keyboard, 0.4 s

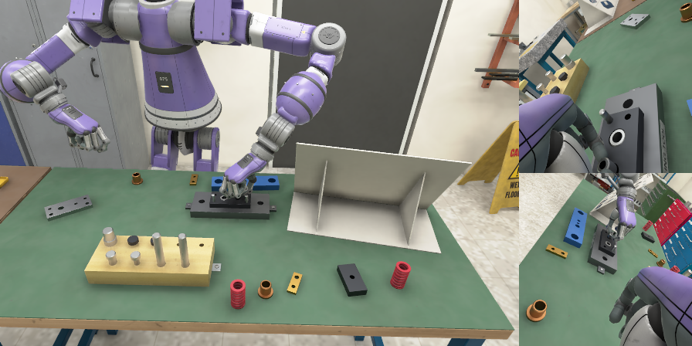R -448 489 832, 0 100 0, 96 0 -26, 26, tips 16 18 107, 16 75 108, 6 43 75, -10 40 66. L -44 591 773, -3 100 -7, 87 6 49, 3, tips 17 -33 106, 19 -58 108, 6 -45 63, -10 -43 55. Base. Camera 632, 2 55 84, 100 -3 0

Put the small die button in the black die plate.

R> x1 L> f6 x3
